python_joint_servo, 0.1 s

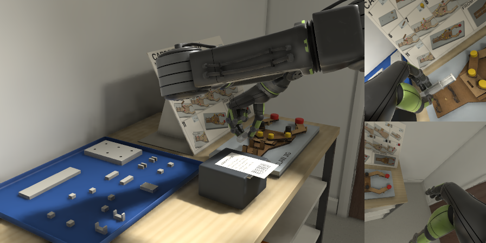R joints 115 46 -76 128 -93 100 -100, 381 -139 362, 0 0 -100, 100 0 0, 96, tips 15 -12 123, 21 106 124, 4 106 125, -13 107 122, -28 104 102. L joints 64 53 -83 129 35 -105 112, 413 238 82, 1 -1 -100, -76 -65 -1, 12, tips 15 -33 124, 23 -60 125, 6 -60 125, -10 -42 56, -22 -42 51. Torso joints 416. Base. Camera -465 675 450, 90 -28 -33, -29 -96 0
right.servo_j([2.016, 0.809, -1.321, 2.232, -1.618, 1.738, -1.740])
right.gripper.move(0.096)
right.move_thumb(0.015, -0.012, 0.123)
right.move_index(0.021, 0.106, 0.124)
right.move_middle(0.004, 0.106, 0.125)
right.move_ring(-0.013, 0.107, 0.122)
right.move_little(-0.028, 0.104, 0.102)
left.servo_j([1.123, 0.924, -1.443, 2.258, 0.612, -1.824, 1.960])
left.gripper.move(0.012)
left.move_thumb(0.015, -0.033, 0.124)
left.move_index(0.023, -0.060, 0.125)
left.move_middle(0.006, -0.060, 0.125)
left.move_ring(-0.010, -0.042, 0.056)
left.move_little(-0.022, -0.042, 0.051)
torso.move(0.416)
base.move(0.000, 0.000, 0.000)

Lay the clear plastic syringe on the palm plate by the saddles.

right.servo_j([2.015, 0.809, -1.321, 2.234, -1.618, 1.737, -1.739])
left.servo_j([1.129, 0.848, -1.470, 2.236, 0.607, -1.861, 2.003])
left.gripper.move(0.000)
left.move_thumb(0.016, -0.044, 0.121)
left.move_index(0.023, -0.055, 0.123)
left.move_middle(0.006, -0.055, 0.123)
left.move_little(-0.021, -0.041, 0.051)
